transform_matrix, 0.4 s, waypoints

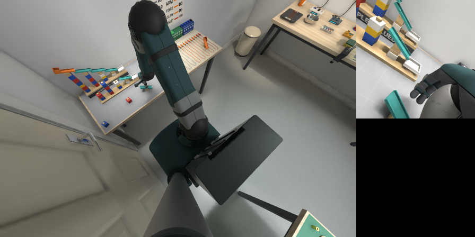R 577 -16 851, 1 5 -100, 99 -13 0, 42, tips 15 18 124, 21 75 125, 4 76 125. Base. Camera -17 138 1583, 28 -23 -93, -62 -78 0
matrix: 0.130 0.991 0.009 0.577 0.990 -0.131 0.049 -0.016 0.050 0.002 -0.999 0.851; gripper: 0.042; thumb: 0.015 0.018 0.124; index: 0.021 0.075 0.125; middle: 0.004 0.076 0.125
base: 0.000 0.000 0.000

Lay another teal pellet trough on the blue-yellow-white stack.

matrix: 0.105 0.994 0.008 0.578 0.994 -0.105 0.031 -0.016 0.032 0.004 -0.999 0.808; gripper: 0.031; thumb: 0.015 0.024 0.124; index: 0.021 0.069 0.125; middle: 0.004 0.070 0.125
